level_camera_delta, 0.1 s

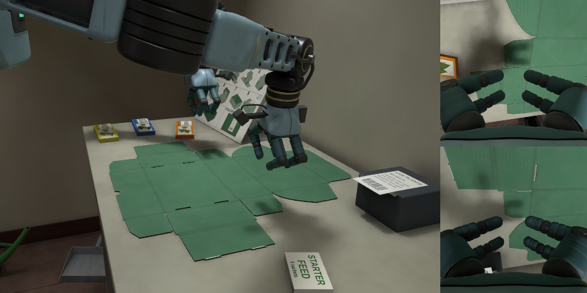R 104 294 721, -6 99 14, -36 -15 92, 29, tips 19 -22 109, 19 23 109, -19 23 109, -19 -23 109. L -42 289 1064, 5 99 -14, 36 -15 -92, 26, tips 19 21 108, 19 -21 108, -19 -21 108, -19 21 108. Base. Camera 391, 0 33 94, 100 -1 0

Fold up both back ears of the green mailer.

R499533500502500501501t500499501i500500500m500500500r500500500 L507535504499499499503t500502501i500498501m500498501r500502501 B500500500
